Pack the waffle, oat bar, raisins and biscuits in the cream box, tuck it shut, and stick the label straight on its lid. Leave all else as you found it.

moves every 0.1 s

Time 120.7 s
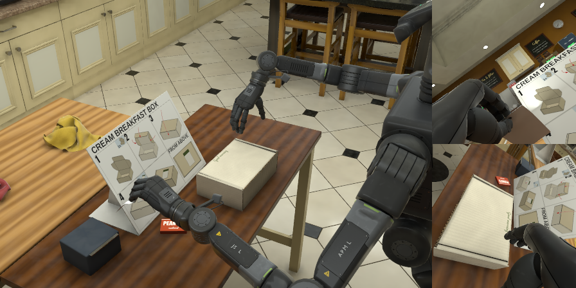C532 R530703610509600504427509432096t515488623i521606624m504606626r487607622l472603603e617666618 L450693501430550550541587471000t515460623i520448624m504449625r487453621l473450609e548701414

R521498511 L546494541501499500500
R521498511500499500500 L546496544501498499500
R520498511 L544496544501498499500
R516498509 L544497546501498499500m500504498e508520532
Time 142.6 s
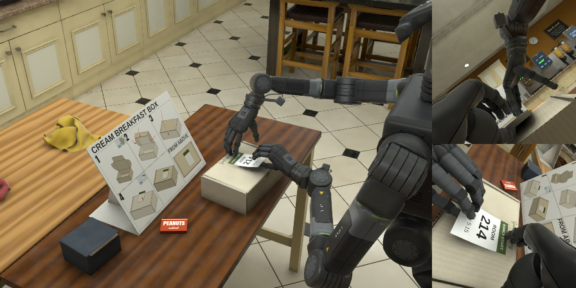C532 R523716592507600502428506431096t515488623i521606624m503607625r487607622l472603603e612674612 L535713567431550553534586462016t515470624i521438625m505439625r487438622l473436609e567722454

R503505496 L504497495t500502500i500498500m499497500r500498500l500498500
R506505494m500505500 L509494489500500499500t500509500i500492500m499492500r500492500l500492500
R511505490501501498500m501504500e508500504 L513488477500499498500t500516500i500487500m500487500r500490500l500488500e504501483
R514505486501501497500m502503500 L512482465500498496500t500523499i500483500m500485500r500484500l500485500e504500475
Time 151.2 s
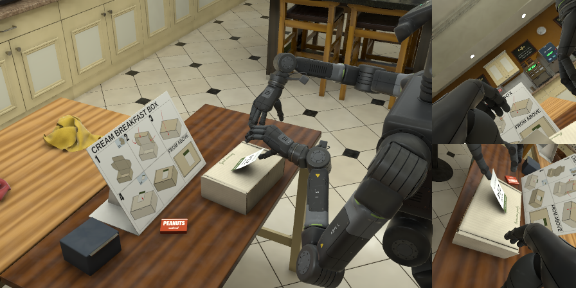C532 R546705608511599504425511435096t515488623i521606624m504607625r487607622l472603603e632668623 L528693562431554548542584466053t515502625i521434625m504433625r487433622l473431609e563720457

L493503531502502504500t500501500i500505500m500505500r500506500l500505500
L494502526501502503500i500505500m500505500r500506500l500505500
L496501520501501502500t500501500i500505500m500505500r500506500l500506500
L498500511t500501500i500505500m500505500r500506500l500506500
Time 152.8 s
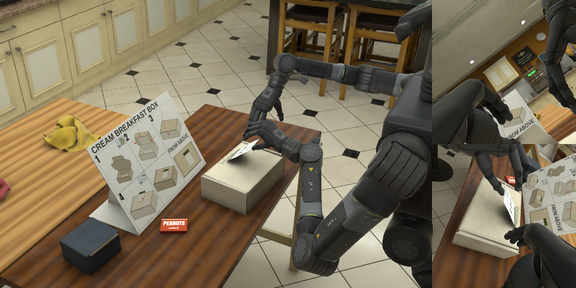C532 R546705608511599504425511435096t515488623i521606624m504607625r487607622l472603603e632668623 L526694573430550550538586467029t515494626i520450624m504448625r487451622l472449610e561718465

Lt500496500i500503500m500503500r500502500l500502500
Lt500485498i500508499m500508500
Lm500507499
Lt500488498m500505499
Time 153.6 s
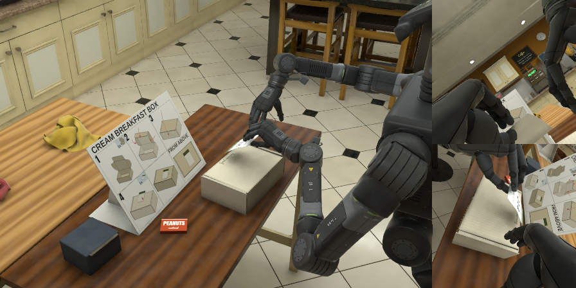C532 R546705608511599504425511435096t515488623i521606624m504607625r487607622l472603603e632668623 L526694573430550550538586467006t515477624i520458622m504456624r487453622l472451610e561718465

hold
hold
Lt500499500
hold
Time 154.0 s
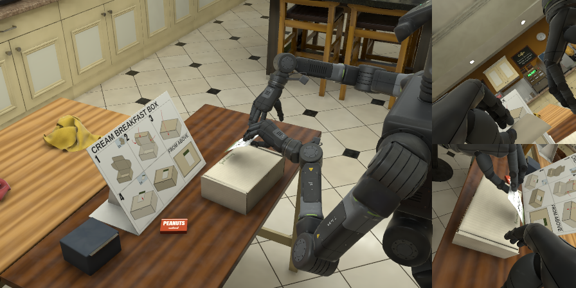C532 R546705608511599504425511435096t515488623i521606624m504607625r487607622l472603603e632668623 L526694573430550550538586467005t515476624i520458622m504456624r487453622l472451610e561718465

hold
hold
hold
hold
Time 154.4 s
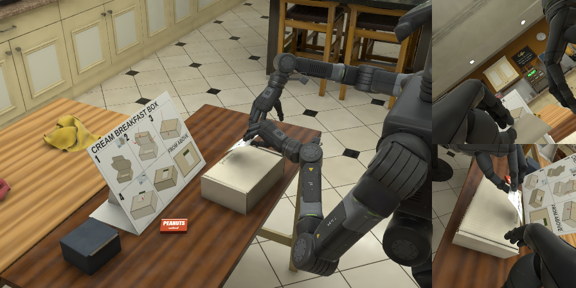C532 R546705608511599504425511435096t515488623i521606624m504607625r487607622l472603603e632668623 L526694573430550550538586467004t515476624i520458622m504456624r487453622l472451610e561718465

hold
hold
hold
hold
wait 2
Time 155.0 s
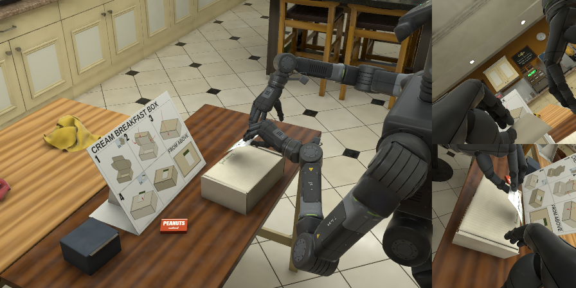C532 R546705608511599504425511435096t515488623i521606624m504607625r487607622l472603603e632668623 L526694573430550550538586467004t515476624i520458622m504456624r487453622l472451610e561718465

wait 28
R499499497 L500500499497500499500
R497500495 L500501499494500498500
R493502491 L500504499489500496500
R490503488500501500500 L501507498487500494500
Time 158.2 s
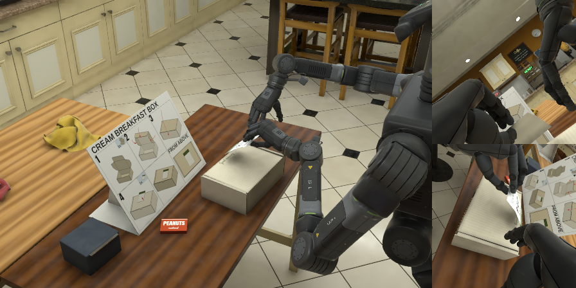C532 R544705606511599504425511435096t515488623i521606624m504607625r487607622l472603603e631669623 L526695573431556546540582460004t515476624i520458622m504456624r487453622l472451610e561718467

R487504484 L504509497488500493500
R485505481500500501500e488502496 L507511494493500494500
R484506480 L509513493496500496500e503502495
R483506480500500501500 L509515492
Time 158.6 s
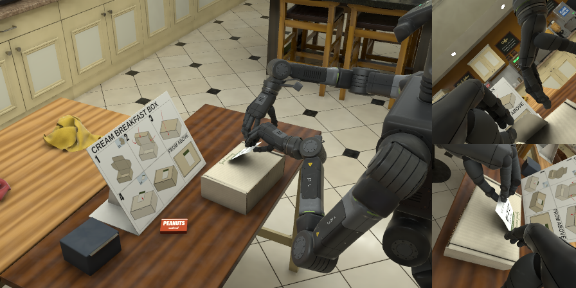C532 R539708600510599503425510435096t515488623i521606624m504607625r487607622l472603603e626670621 L528701571436566539546574451004t515476624i520458622m504456624r487453622l472451610e561718467

R485504483500501501500 L508514493
R488504485 L507515494
R492502490500500501500 L505512496
R495501493 L503508497
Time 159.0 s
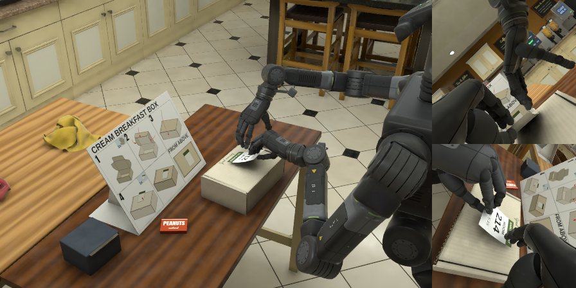C532 R534710594510599503424509435096t515488623i521606624m504607625r487607622l472603603e621671619 L531706569436567539547573451004t515476624i520458622m504456624r487453622l472451610e564720464

R498500496 L502505497
L501501498
hold
hold
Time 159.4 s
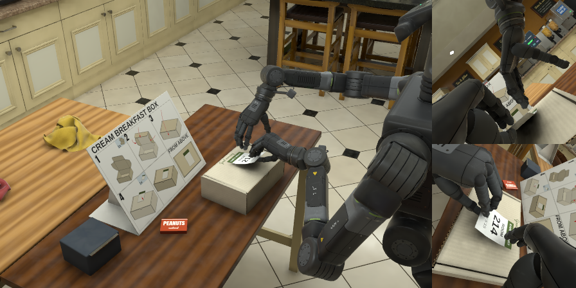C532 R533710594509600503424509435096t515488623i521606624m504607625r487607622l472603603e620671618 L531708569436567539547573450004t515476624i520458622m504456624r487453622l472451610e564720463

hold
hold
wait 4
R497500495 L501501499
R493502490 L501503499
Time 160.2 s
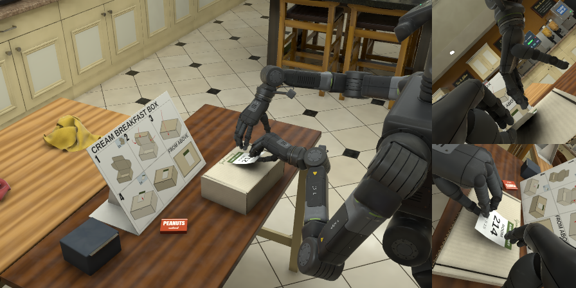C532 R532710593509600503424509435096t515488623i521606624m504607625r487607622l472603603e620671618 L532708569436567539547573450004t515476624i520458622m504456624r487453622l472451610e564720463

R489504484 L501507498
R487506483500501500500 L501509498
R491509487 L501509498500499500500
R497512494 L501506499
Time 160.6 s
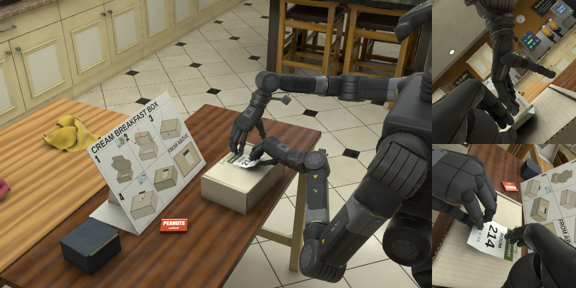C532 R528713588510600503424509436096t515488623i521606624m504607625r487607622l472603603e616673615 L532712569436567538547573451004t516476624i520458622m504456624r487453622l472451610e565721462

R500512498 L501503499
R501511499
R500508499
R502508499
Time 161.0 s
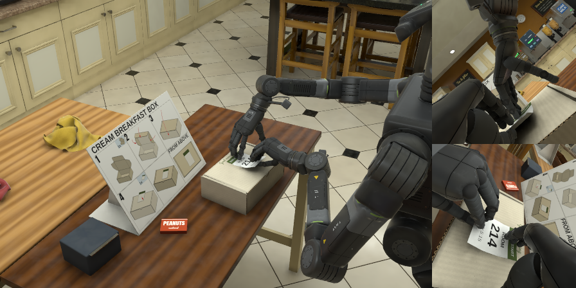C532 R528716588508600502424507436096t515488623i521606624m504606625r487607622l472603603e616675615 L532712569436567538547573451004t515476624i520458622m504456624r487453622l472451610e566721462

R503508498
R506508496
R509507494
R512507492m501501501
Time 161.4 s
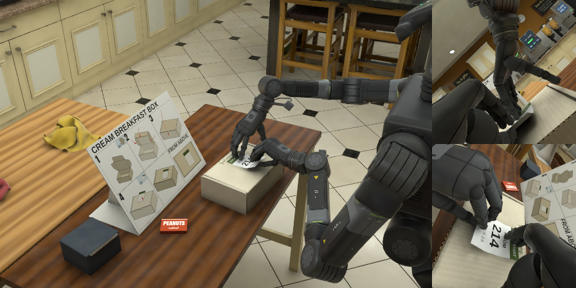C532 R530717587506600502423506436096t515488623i521606624m501608624r487607622l472603603e618675615 L532712569436567538547573451004t515476624i520458622m504456624r487453622l472451610e566721462

R511507492
R509507493m504498502
Rm504496502
Rm505495502
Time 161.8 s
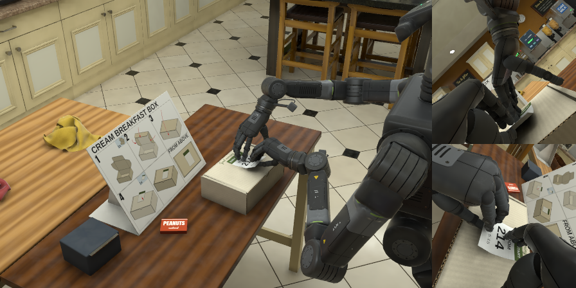C532 R532717585506600502423506436096t515488623i521606624m501610624r487607622l472603603e620676616 L532712569436567538547573451004t515476624i520458622m504456624r487453622l472451610e566721462

Rm505494503
Rm506493503
Rm505492503
Rm505492502
Rm505492502
R504507498m504491502
hold
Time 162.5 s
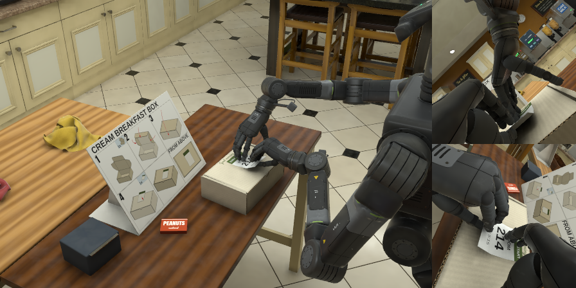C532 R531717585506600502423505436096t515488623i521606624m505609625r487607622l472603603e620676616 L532712569436567538547573451004t515476624i520458622m504456624r487453622l472451610e566721462

Rm503491502
Rm503491502 Lt500498500i500495502m500496501r500496500l500497500
Rm502490502 Lt500495500i501486503m500488501r500492500l499492500
Lt499493501i500485503m500485502r500488500l499487501
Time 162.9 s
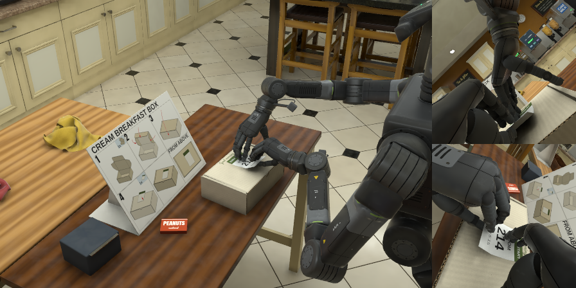C532 R531717585506600502423506436096t515488623i521606624m506608625r487607622l472603603e620676616 L532712569436567538547573451007t516474624i521453624m504452625r487450622l472448610e566721462

Lt499493501i500485502m500488501r500492500l500491500
Li500491500m500492500r500492500l500495499
Lt500496500l501496499
Rm501491503 Lm500498500
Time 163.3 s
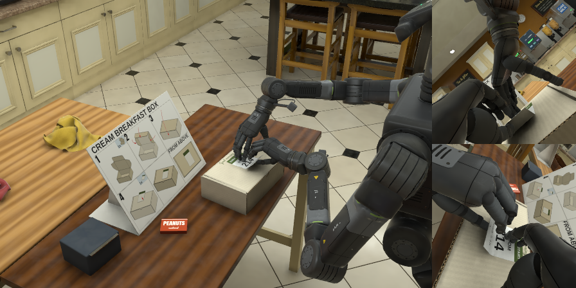C532 R531717585506600502423506436096t515488623i521606624m505607625r487607622l472603603e620676616 L532712569436567538547573451014t515468625i521439625m504439625r487439622l472438609e566721462

Rm500490503 L500499499
L500499499500500498500
L501498499500500496500
L501498498499500494500t500500499
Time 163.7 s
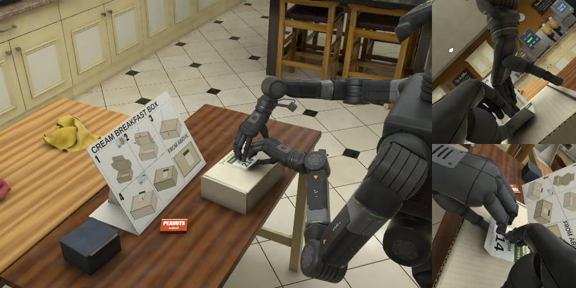C532 R531716585506600502423505436096t515488623i521606624m505607626r487607622l472603603e620676616 L532712568438568538549572451014t515467625i521438625m504438625r487438622l472436609e566721462

L501498498498500492500
Rm500491502 L501498498498500491500t500500499e497499505
L501497497498500491500
L502497497498500491500
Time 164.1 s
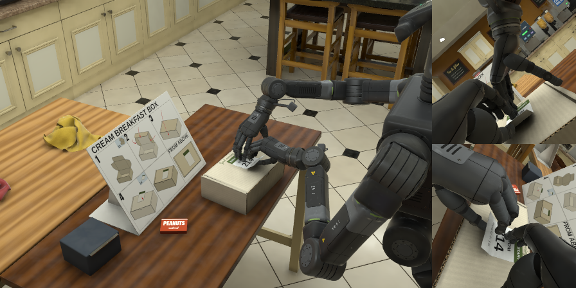C532 R531716585506600501424505436096t515488623i521606624m505606626r487607622l472603603e620676616 L532713568446576536556565449015t515468624i521438625m504438625r487438622l472436609e565721464

L502497497498499491500
Rm499493501 L502497497499499493500t499499500
L502497498
hold
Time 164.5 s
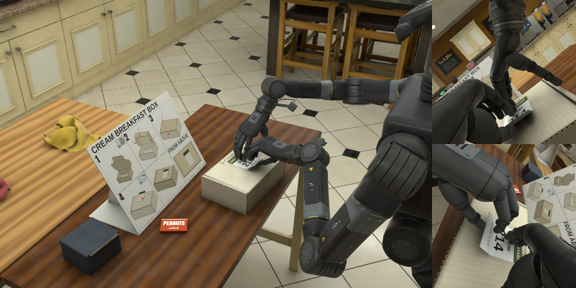C532 R532716585506600501424505435096t515488623i521606624m505604625r487607622l472603603e620676616 L533713567452581535562559449015t515468624i521438625m504438625r487438622l472436609e566720465

Rm499495501
hold
Rm499496502
Lt500501500
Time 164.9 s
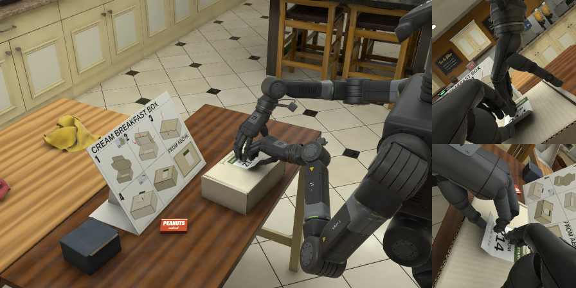C532 R532717584506600502424506435096t515488623i521606624m504605625r487607622l472603603e620676616 L533712567452581535562559449014t515468624i521438625m504438625r487438622l472436609e566720466

Rm499496502
hold
Rm499496502
Rm499497502 L500500499499500499500
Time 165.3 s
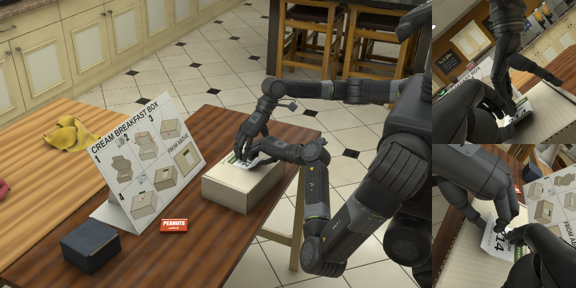C532 R532716585506600502424506435096t515488623i521606624m504605625r487607622l472603603e620676616 L533712567452581535562559449015t515468624i521438625m504438625r487438622l472436609e566720466

L501500498
L502500498498500498500
Rm499498501 L503501497498500497500
L503501497498500496500
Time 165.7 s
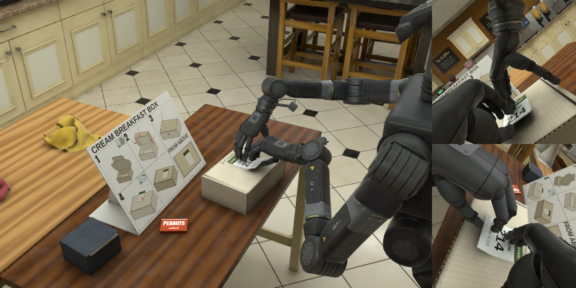C532 R532716585506600502424506435096t515488623i521606624m504605626r487607622l472603603e620676616 L535713566454583533564556447015t515469624i521438625m504438625r487438622l472436609e566720466

L503502497498500497500
L502501498498500497500
Rm500499501 L502501498498500498500
hold
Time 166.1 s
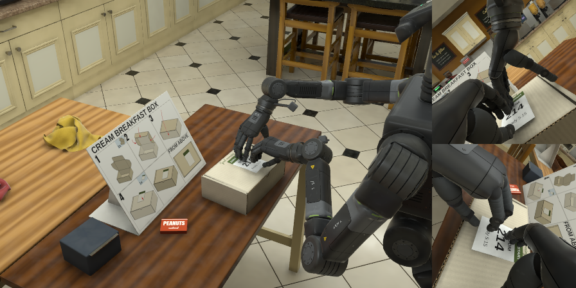C532 R532716585506600502424506435096t515488623i521606624m504605625r487607622l472603603e620676616 L536713566458585531566552446015t515469624i521438625m504438625r487438622l472436609e567721467

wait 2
Rm499499501
hold
L498500500
Rm499500501
L498500500
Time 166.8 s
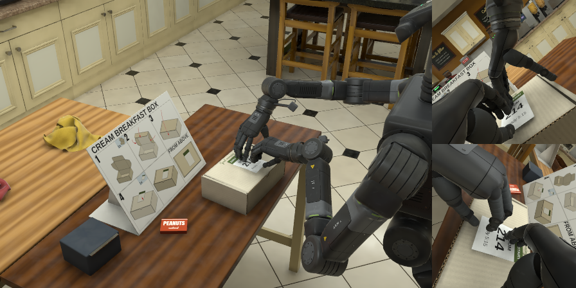C532 R532716585506600502424506435096t515488623i521606624m504606625r487607622l472603603e620676616 L536713566458585530566552446015t515469624i521438625m504438625r487438622l472436609e567721467

hold
hold
hold
Rm499500501
hold
Rm499501501
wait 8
Rm499501501
hold
hold
hold
Rm499502500
hold
hold
hold
Rm499501501
hold
hold
hold
hold
hold
Rm499501502
R502506498 L502499497t500506500i500494500m500494500r500494500l500494500
R503506497 L506496493t500511500i500488500m500489500r500490500l500489500
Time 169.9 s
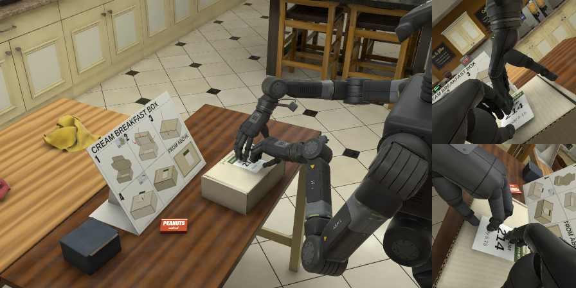C532 R532716585506600502424506436096t515488623i521606624m504606626r487607622l472603603e621676616 L536713565458585530566552446017t515469624i521437625m504437625r487437622l472435609e567721467

R507506494 L510492483501500501500t500516500i500484500m500486500r500488500l500486500
R511506491 L512486470503499503500t500518500i500482500m500484500r500485500l500484500e504504476
R515506488m502501500 L508482457506498507500t500518500i500483500m500483500r500481500l500484499e502504461
R517506487 L501480448509498510500m500487500r500486500e499502448
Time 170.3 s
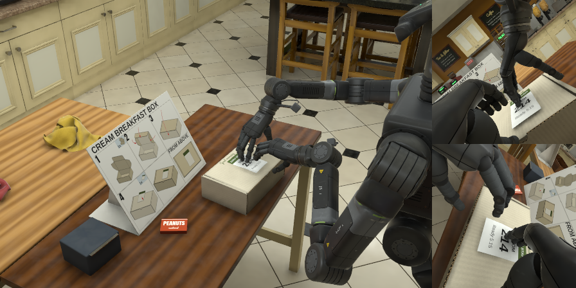C532 R535716583506600502423506436096t515488623i521606624m501610625r487607622l472603603e623676617 L540709556454582533564557449057t515489625i521417625m504418626r487419622l472415609e569722458

R518506487m504497501 L494481445510498512500r500491500e498499439
R517506488m504495501 L491482444511497512500l500498500e498494434
R517505489m505493501 L492484450510497511500r500499500e500489440
R517505489 L494487461508498508500l500499500
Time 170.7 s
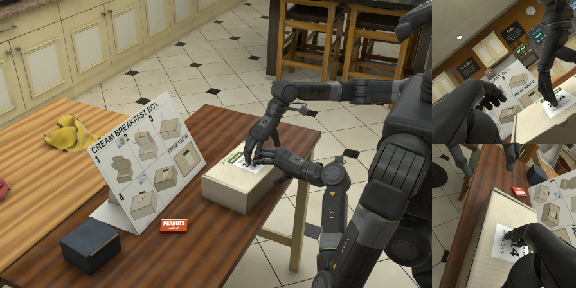C532 R541717578506600502423506436096t515488623i521606624m502611624r487607622l472603603e627677618 L537701535441569542556573460070t515496624i521411625m504411625r487410622l472409608e568720434

R515505490m504492502 L496491476504499506500
R512505492m503493502 L498496489502499503500
R508505495m502493502
L499500500
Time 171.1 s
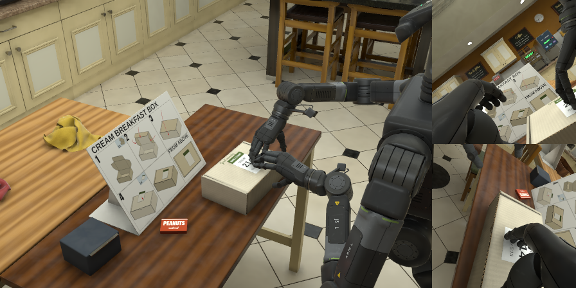C532 R545717575507600502423507436096t515488623i521606624m504608625r487607622l472603603e630678619 L536699529437564544552577463070t515496624i521411625m504411625r487410622l472408608e569718426

Rm502493502
hold
hold
Rm502493502
hold
hold
hold
hold
Rm501492502
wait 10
Rm501492501
hold
hold
hold
hold
R503505501
hold
hold
hold
Rm501494502
hold
R500505499
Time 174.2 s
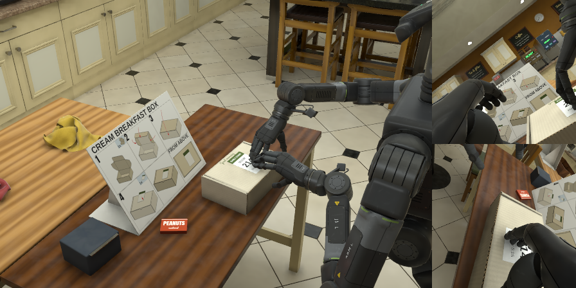C532 R545717575507600502424506436096t515488623i521606624m504606625r487607622l472603603e630678619 L536699529437564544552577463070t515496624i521411625m504411625r487410622l472408608e569718426

R497505497
R490505499m501495502
R482505504
R476505511m500502501
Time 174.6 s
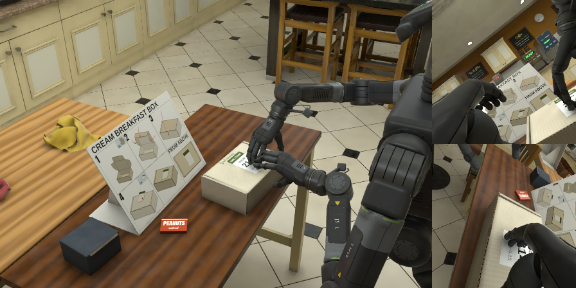C532 R541717574507600502424506435096t515488623i521606624m507597626r487607622l472603603e626678618 L536699529437564544552577463070t515496624i521411625m504411625r487410622l472408608e569718426

R474505516m499506500e479494494
R475505519m498508500 L498500501
R476505520m498509500
R479505521m497508500
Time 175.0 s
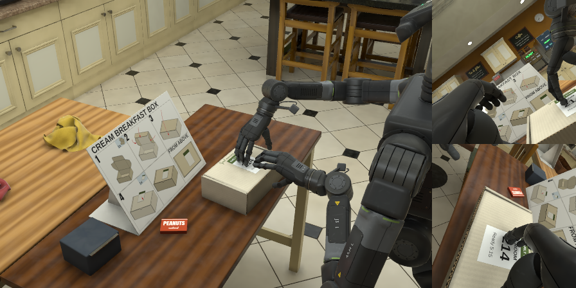C532 R532716580507600502424507435096t515488623i521606624m508603626r487607622l472603603e619676615 L536699529437564544552577463070t515496624i521411625m504411625r487410622l472408608e569718426

R485505523
R495505524m496504500
R506505523m495501500
R516505515m495497501
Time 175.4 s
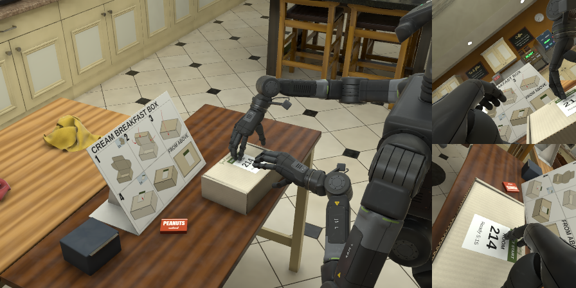C532 R529716588507600502424507435096t515488623i521606624m506614624r487607622l472603603e617675615 L536699528437564544552577463070t515496624i521411625m504411625r487410622l472408608e569718426

R524505505m494493502
R527505494m496490503
R528505488m499488503
R527505484m501487503
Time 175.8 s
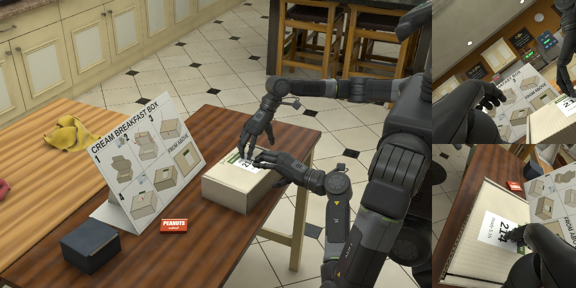C532 R537717587507600502424506436096t515488623i521606624m499614624r487607622l472603603e625676618 L536699529437564544552577463070t515496624i521411625m504411625r487410622l472408608e569718426

R527505483m504487503
R526502483m504487502
R524497485m504488502
R519485492e509490507
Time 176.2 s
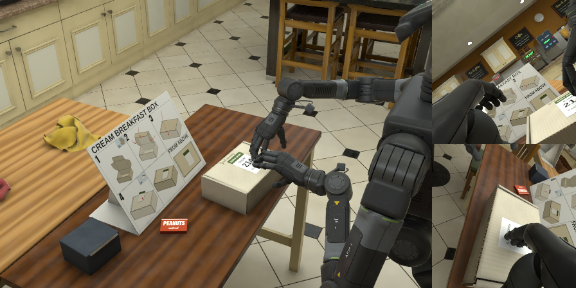C532 R547716581507600503424507436096t515488623i521606624m502601626r487607622l472603603e633676620 L536699529437564544552577463070t515496624i521411625m504411625r487410622l472408608e569718426

R515470501m502498501
R520463514m501506499
R531466525m501507499
R539470532m500506499
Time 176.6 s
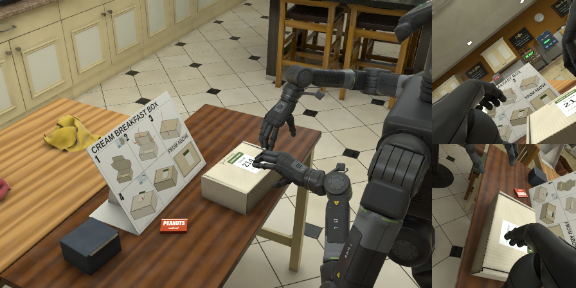C532 R555705586509600503424509436096t515488623i521606624m504603626r487607622l472603603e639670624 L536699529437564544552577463070t515496624i521411625m504411625r487410622l472408608e569718426

R541471534
R534476529
R526481522
R514489512
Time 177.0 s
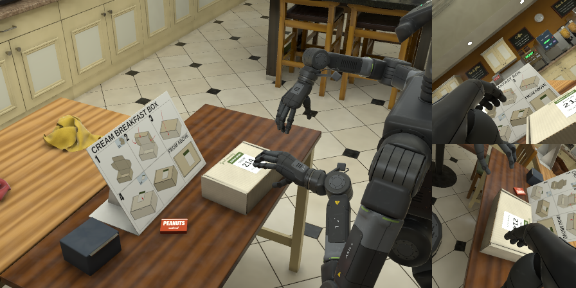C532 R569695597509600503424508436096t515488623i521606624m504606626r487607622l472603603e654663627 L536699529437564544552577463070t515496624i521411625m504411625r487410622l472408608e569718426

R505495505
hold
hold
hold
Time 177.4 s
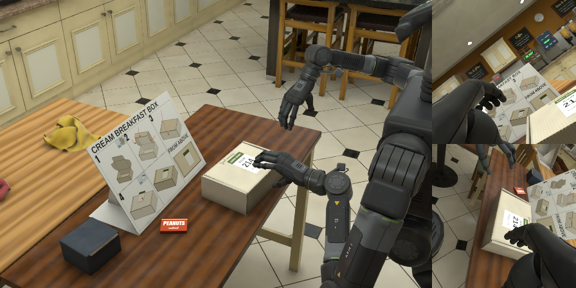C532 R570694599509600503424509436096t515488623i521606624m504606626r487607622l472603603e656662627 L536699529437564544552577463070t515496624i521411625m504411625r487410622l472408608e569718426

hold
R499500499
hold
R499500500
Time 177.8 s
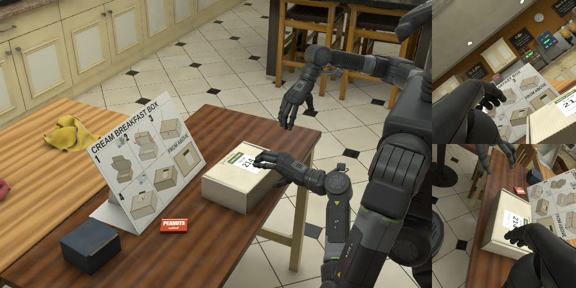C532 R570694599509600503424509436096t515488623i521606624m504606626r487607622l472603603e655663627 L536699529437564544552577463070t515496624i521411625m504411625r487410622l472408608e569718426

hold
hold
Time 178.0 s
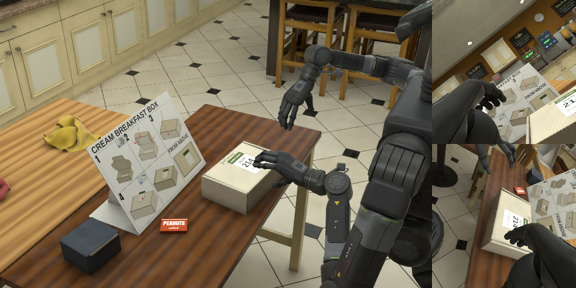C532 R570694599509600503424509436096t515488623i521606624m504606626r487607622l472603603e655663627 L536699529437564544552577463070t515496624i521411625m504411625r487410622l472408608e569718426

hold
hold
hold
R499499499
done
